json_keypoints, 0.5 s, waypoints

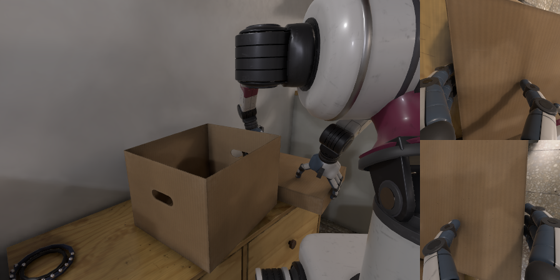R 533 -15 57, 48 0 -88, -47 -84 -26, 115, tips 0 -66 145, 23 66 146, 0 66 146, -23 66 146. L 772 156 58, -11 -28 -95, -58 -76 29, 115, tips 0 66 145, 23 -67 146, 0 -67 146, -23 -67 146. Camera -296 308 492, 95 7 -31, 7 -100 -3
{"right": {"points": [475.0, -14.9, 162.7, 564.4, 41.9, 74.9, 500.9, -71.5, 40.0], "thumb": [0.0, -65.8, 144.8], "index": [23.0, 66.4, 145.9], "middle": [0.0, 66.4, 145.9], "ring": [-23.0, 66.4, 145.9]}, "left": {"points": [785.1, 189.3, 172.9, 732.8, 104.6, 77.8, 811.0, 207.2, 39.0], "thumb": [0.0, 65.8, 145.0], "index": [23.0, -66.6, 145.9], "middle": [0.0, -66.6, 146.2], "ring": [-23.0, -66.6, 145.7]}}

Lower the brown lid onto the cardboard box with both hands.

{"right": {"points": [480.1, -10.8, 162.5, 566.3, 41.5, 73.6, 510.0, -60.9, 41.4], "thumb": [0.0, -65.3, 145.2], "index": [23.0, 60.6, 147.4], "middle": [0.0, 60.6, 147.4], "ring": [-23.0, 60.6, 147.4]}, "left": {"points": [779.4, 184.4, 172.0, 730.6, 104.6, 75.5, 800.8, 196.7, 39.9], "thumb": [0.0, 66.6, 144.6], "index": [23.0, -60.6, 147.6], "middle": [0.0, -60.5, 147.2], "ring": [-23.0, -60.5, 147.5]}}
